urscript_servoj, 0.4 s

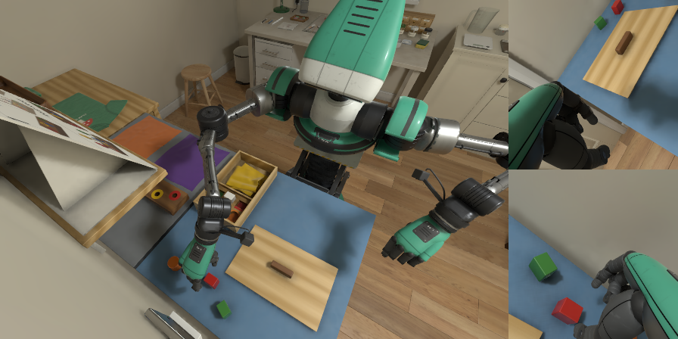R joints 106 26 -87 70 63 -67 47, 719 -101 869, -1 -2 -100, 100 3 -1, 34, tips 15 13 124, 15 80 125, 6 43 74, -10 40 66, -22 39 59. L joints 95 103 -65 134 101 -61 2, 423 298 926, 1 -1 -100, -86 50 -1, 18, tips 15 -24 124, 15 -70 126, 7 -43 74, -10 -40 66, -22 -39 59. Torso joints 139. Base. Camera 794 120 1534, -53 -35 -77, -52 85 -3
servoj([1.8475, 0.4562, -1.5172, 1.2289, 1.0928, -1.1736, 0.8146]) # right
rq_move(165) # right
set_thumb([0.015, 0.013, 0.124]) # right
set_index([0.015, 0.080, 0.125]) # right
set_middle([0.006, 0.043, 0.074]) # right
set_ring([-0.010, 0.040, 0.066]) # right
set_little([-0.022, 0.039, 0.059]) # right
servoj([1.6609, 1.7974, -1.1405, 2.3321, 1.7558, -1.0689, 0.0361]) # left
rq_move(208) # left
set_thumb([0.015, -0.024, 0.124]) # left
set_index([0.015, -0.070, 0.126]) # left
set_middle([0.007, -0.043, 0.074]) # left
set_ring([-0.010, -0.040, 0.066]) # left
set_little([-0.022, -0.039, 0.059]) # left
set_torso([0.139])
set_base([0.000, 0.000, 0.0000])

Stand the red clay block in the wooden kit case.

servoj([1.8337, 0.4582, -1.5230, 1.2357, 1.0741, -1.1601, 0.8290]) # right
rq_move(182) # right
set_thumb([0.015, 0.020, 0.124]) # right
set_index([0.015, 0.074, 0.125]) # right
set_middle([0.006, 0.043, 0.075]) # right
set_ring([-0.010, 0.041, 0.065]) # right
set_little([-0.021, 0.039, 0.058]) # right
rq_move(207) # left
set_middle([0.007, -0.044, 0.074]) # left
set_little([-0.021, -0.039, 0.059]) # left
set_base([0.000, 0.000, 0.0002])
